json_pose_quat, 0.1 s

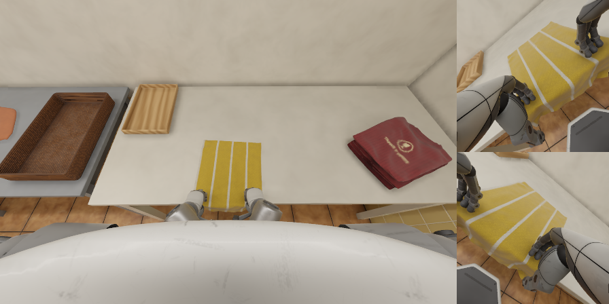R 261 -88 21, -17 0 -99, 99 3 -17, 45, tips 13 20 134, 25 81 135, 6 82 135, -11 82 131. L 249 113 23, -17 0 -99, -98 5 17, 67, tips 12 -9 134, 25 -93 135, 6 -92 135, -11 -93 131. Base. Head 0 60. Camera 116 0 741, 50 0 -87, 0 -100 0
{"right": {"position": [0.261, -0.088, 0.021], "rotation": [0.061, -0.694, -0.715, 0.058], "gripper": 0.045, "thumb": [0.013, 0.020, 0.134], "index": [0.025, 0.081, 0.135], "middle": [0.006, 0.082, 0.135], "ring": [-0.011, 0.082, 0.131]}, "left": {"position": [0.249, 0.113, 0.023], "rotation": [0.060, 0.688, -0.721, -0.060], "gripper": 0.067, "thumb": [0.012, -0.009, 0.134], "index": [0.025, -0.093, 0.135], "middle": [0.006, -0.092, 0.135], "ring": [-0.011, -0.093, 0.131]}, "base": [0.000, 0.000, 0.000], "head": [0.001, 1.052]}

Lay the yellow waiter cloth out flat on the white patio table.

{"right": {"position": [0.261, -0.088, 0.020], "rotation": [0.062, -0.694, -0.715, 0.059], "gripper": 0.046, "thumb": [0.014, 0.019, 0.134], "index": [0.025, 0.083, 0.136]}, "left": {"position": [0.250, 0.113, 0.024], "gripper": 0.065, "thumb": [0.012, -0.012, 0.134], "index": [0.025, -0.091, 0.135], "middle": [0.006, -0.090, 0.135], "ring": [-0.011, -0.091, 0.131]}, "head": [0.000, 1.052]}
